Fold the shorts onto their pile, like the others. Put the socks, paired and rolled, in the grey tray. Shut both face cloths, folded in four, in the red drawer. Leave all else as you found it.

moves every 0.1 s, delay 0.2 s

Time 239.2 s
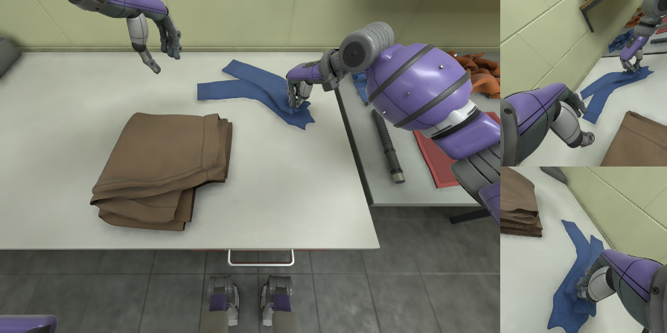C562 R533603357500600500432500573000t513539625i522549625m505550626r487547622e594563281 L458563348500600500450500413040t515480624i521426625m504425625r488425622e390518276 E500562

R500506500t507541477i496476487m500486492
R500504499t505527488i498490495m499498497r499509502
Rt502494499i500516502m499514500r498524502
R501500499t502471500i500533501m499533501r498536501
Rt503464500i500532500m500529500r500526499
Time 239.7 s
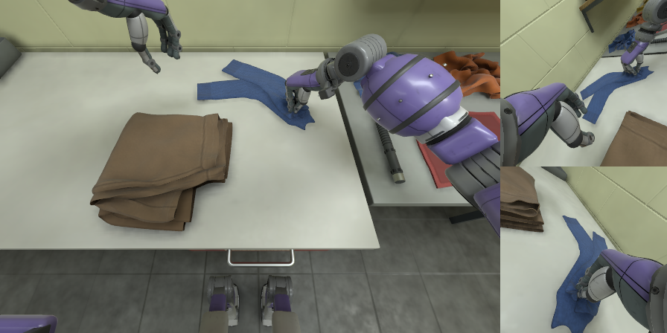C562 R533607357500600500432500574000t513539625i522549625m505550626r487549622e593565280 L458562348500600500450500413040t515480624i521426625m504425625r488425622e390518276 E500562

R501500499t501471500i500523498m500518499r503512498
R501500499t500489499i500510498m500509498r502507498
R501500499
R501500499t500501500i500501500
R501500499t500501500
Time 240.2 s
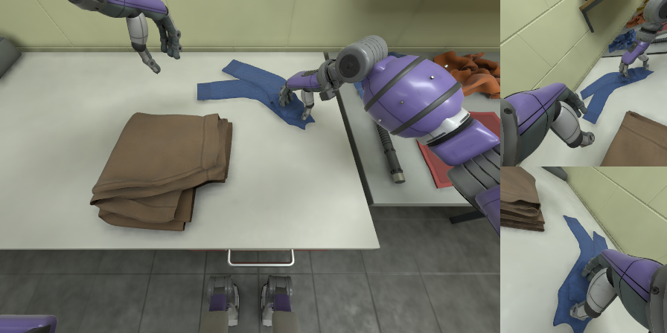C562 R534607357500600500432500574062t515507624i521585625m504583625r487582622e594565280 L458562348500600500450500413040t515480624i521426625m504425625r488425622e390518276 E500562

R501500499
R501500499
R501500499
R501500499
R501500499
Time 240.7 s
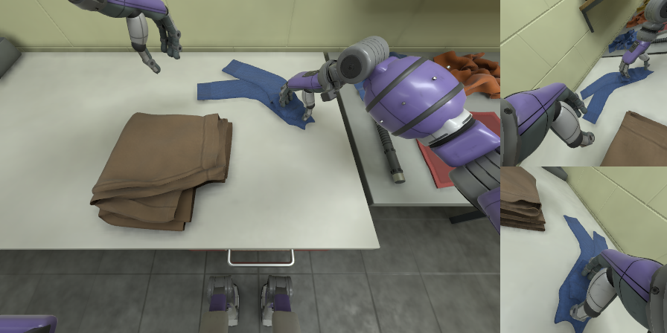C562 R534607356500600500432500574063t515508624i521586625m504586625r487586621e594565279 L458562348500600500450500413040t515480624i521426625m504425625r488425622e390518276 E500562

R501500499
R501500499
R501499499
R501499499
R501499499
